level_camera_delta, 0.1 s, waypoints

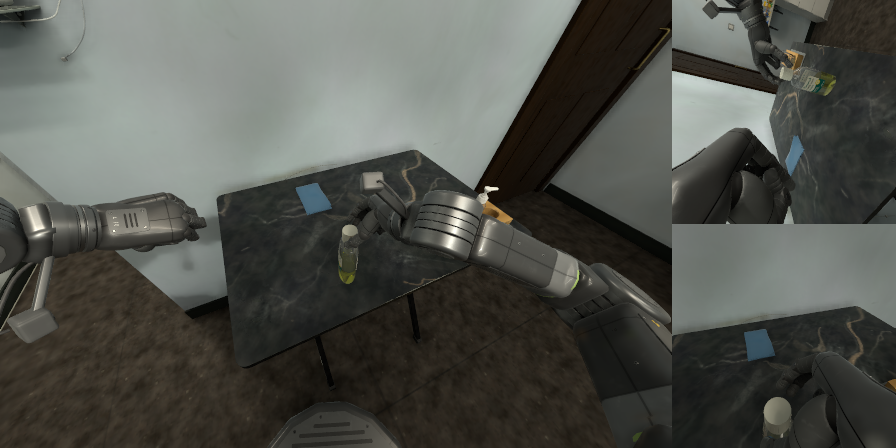R 37 352 318, -56 82 12, 21 0 98, 53, tips 15 11 125, 24 79 126, 6 79 125, -10 40 66, -21 39 60. L -264 319 271, -6 82 57, -95 13 -30, 0, tips 21 -44 80, 17 -48 125, 6 -44 74, -10 -40 66, -22 -39 60. Base. Head -3 37. Camera 511, 1 72 69, 100 -1 0

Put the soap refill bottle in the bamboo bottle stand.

R499501500500501500492t500504500i500495500m500495500r500500500l500500500 L501500500499500499500t501500500i500500500m500500501r500500500l500500501 B500500500
